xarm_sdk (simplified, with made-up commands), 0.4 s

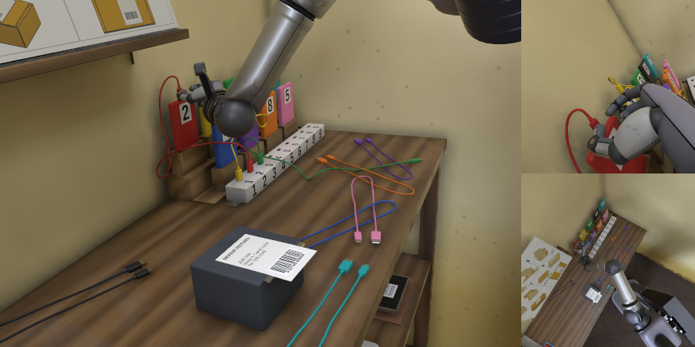R 101 -755 220, 33 -94 -5, -94 -33 8, 9, tips 16 25 91, 15 55 91, 5 37 54, -9 35 48. Base. Camera 599 66 419, -59 -71 -38, -75 66 -8
arm.set_servo_cartesian([101.1, -754.8, 219.8, 120.3, -84.7, -10.8])
arm.set_gripper_position(90)
arm.move_thumb(16.5, 24.6, 90.5)
arm.move_index(15.2, 54.7, 91.3)
arm.move_middle(5.4, 36.8, 54.4)
arm.move_ring(-8.9, 35.2, 48.4)
base.move(0.0, 0.0, 0.0)

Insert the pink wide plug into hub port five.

arm.set_servo_cartesian([69.9, -676.3, 223.5, 119.3, -84.7, -9.6])
arm.set_gripper_position(107)
arm.move_thumb(15.4, 23.0, 90.6)
arm.move_index(15.2, 55.2, 91.3)
arm.move_middle(5.4, 36.6, 61.3)
arm.move_ring(-8.4, 34.0, 54.8)
